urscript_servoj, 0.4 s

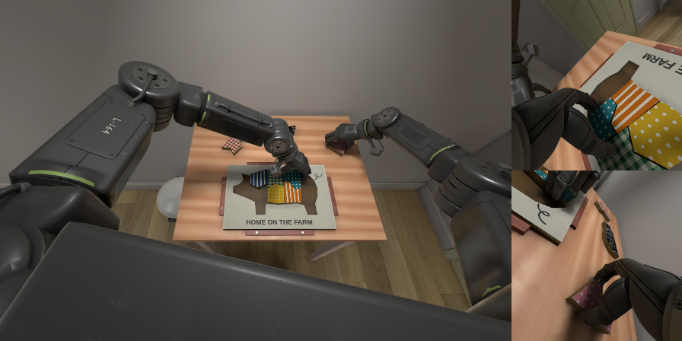R joints 65 27 -89 42 122 -48 -90, 631 -187 19, 17 -3 -99, 17 98 0, 50, tips 13 7 104, 20 70 105, 5 70 105, -8 34 51, -17 33 46. L joints 81 16 -118 88 83 -32 -4, 458 -36 35, -2 17 -99, -18 97 17, 62, tips 13 -2 105, 20 -76 105, 5 -77 106, -8 -33 55, -18 -33 50. Torso joints 757. Base. Head 12 60. Camera 120 13 631, 49 11 -87, 21 -98 0
servoj([1.1348, 0.4707, -1.5523, 0.7258, 2.1373, -0.8393, -1.5697]) # right
rq_move(97) # right
set_thumb([0.013, 0.007, 0.104]) # right
set_index([0.020, 0.070, 0.105]) # right
set_middle([0.005, 0.070, 0.105]) # right
set_ring([-0.008, 0.034, 0.051]) # right
set_little([-0.017, 0.033, 0.046]) # right
servoj([1.4155, 0.2709, -2.0571, 1.5272, 1.4487, -0.5622, -0.0768]) # left
rq_move(59) # left
set_thumb([0.013, -0.002, 0.105]) # left
set_index([0.020, -0.076, 0.105]) # left
set_middle([0.005, -0.077, 0.106]) # left
set_ring([-0.008, -0.033, 0.055]) # left
set_little([-0.018, -0.033, 0.050]) # left
set_torso([0.757])
set_base([0.000, 0.000, 0.0000])
set_head([0.2103, 1.0462])

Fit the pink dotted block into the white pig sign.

servoj([1.1350, 0.4712, -1.5527, 0.7272, 2.1368, -0.8387, -1.5688]) # right
rq_move(144) # right
set_thumb([0.014, 0.024, 0.102]) # right
set_index([0.019, 0.062, 0.104]) # right
set_middle([0.005, 0.062, 0.103]) # right
set_ring([-0.008, 0.034, 0.049]) # right
set_little([-0.017, 0.034, 0.044]) # right
servoj([1.4641, 0.3004, -2.0448, 1.5893, 1.4268, -0.5949, 0.0066]) # left
rq_move(58) # left
set_thumb([0.013, -0.001, 0.105]) # left
set_index([0.020, -0.077, 0.105]) # left
set_little([-0.018, -0.033, 0.049]) # left
set_base([0.000, 0.000, -0.0001])
